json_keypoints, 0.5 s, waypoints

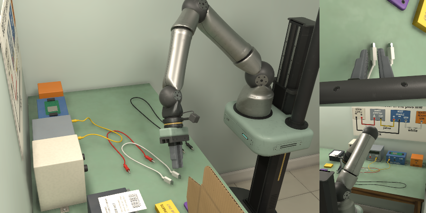R 490 253 40, 6 56 -82, 79 48 38, 16. Base. Camera 874 1077 743, -31 -82 -48, -94 33 4
{"arm": {"points": [483.4, 185.4, 138.5, 475.9, 244.3, 32.6, 504.5, 261.6, 46.4]}, "base": [0.0, 0.0, 0.000]}

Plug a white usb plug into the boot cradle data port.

{"arm": {"points": [483.4, 185.3, 123.1, 476.4, 243.8, 17.0, 505.0, 260.9, 30.7]}}
